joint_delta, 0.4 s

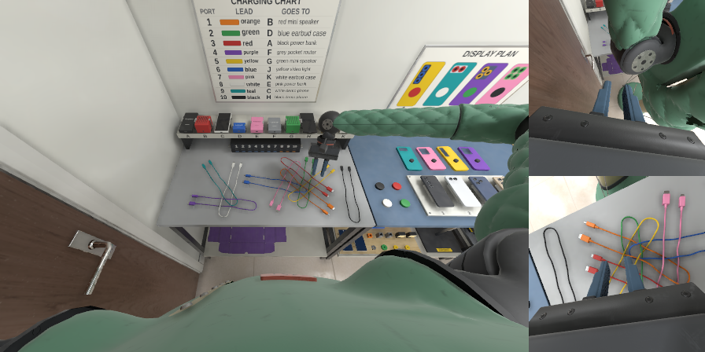R joints 77 63 -103 114 102 -79 -113, 554 -316 914, -45 17 -88, 34 94 1, 25. L joints 160 3 24 141 8 100 -16, -59 353 1476, 64 -26 -73, -49 -86 -13, 20. Torso joints 799. Base. Head -9 54. Camera 129 -15 1548, 57 -9 -82, -16 -99 0

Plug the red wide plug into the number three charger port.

R507483455497385409205500 L501500499500499500500500 B500500500
